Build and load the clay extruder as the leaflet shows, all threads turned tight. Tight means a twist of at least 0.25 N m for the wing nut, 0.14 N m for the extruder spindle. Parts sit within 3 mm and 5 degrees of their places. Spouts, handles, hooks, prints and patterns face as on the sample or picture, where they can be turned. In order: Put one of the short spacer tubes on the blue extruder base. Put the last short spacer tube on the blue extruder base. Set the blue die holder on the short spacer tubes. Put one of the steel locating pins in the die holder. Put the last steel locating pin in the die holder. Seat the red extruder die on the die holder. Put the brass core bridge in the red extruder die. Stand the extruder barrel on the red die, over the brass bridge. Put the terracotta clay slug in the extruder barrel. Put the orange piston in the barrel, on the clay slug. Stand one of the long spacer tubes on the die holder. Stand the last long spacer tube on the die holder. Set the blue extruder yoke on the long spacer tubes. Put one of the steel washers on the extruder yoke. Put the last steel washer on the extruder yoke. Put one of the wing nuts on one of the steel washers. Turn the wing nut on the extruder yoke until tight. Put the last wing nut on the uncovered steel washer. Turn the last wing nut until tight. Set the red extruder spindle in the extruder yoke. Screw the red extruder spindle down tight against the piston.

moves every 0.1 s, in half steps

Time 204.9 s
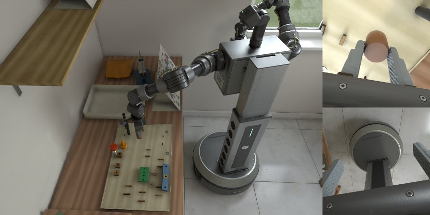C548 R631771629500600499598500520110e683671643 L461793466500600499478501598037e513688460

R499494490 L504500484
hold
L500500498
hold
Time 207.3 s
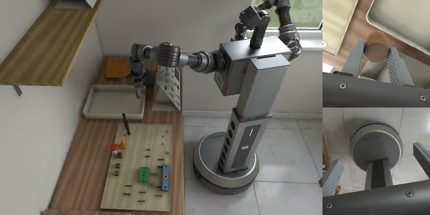C548 R631770628500600500598500520110e683671642 L459762519500600499479501598037e503668481

L497460610
L497462612
L497464610502502500500
L497466612
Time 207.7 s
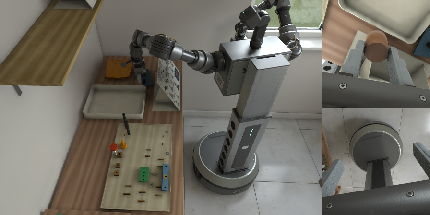C548 R631770628500600500598500520110e683671642 L459753544500600500479500598037e496665495

L497468612
L497470612
L497474612
L497474614
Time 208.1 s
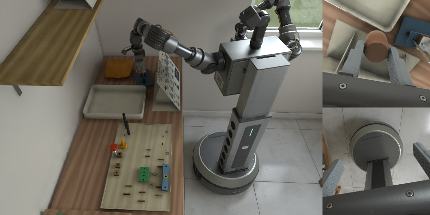C548 R631770628500600500598500520110e683671642 L458748567500600500479500598037e490662512

L496478616
L496482616
L496490616
L498496616500502500500
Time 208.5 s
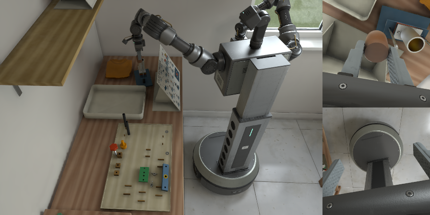C548 R631770628500600500598500520110e683671642 L457745590500600499479500598037e488660533

L496506616
L497520612
L496544598
L496562576
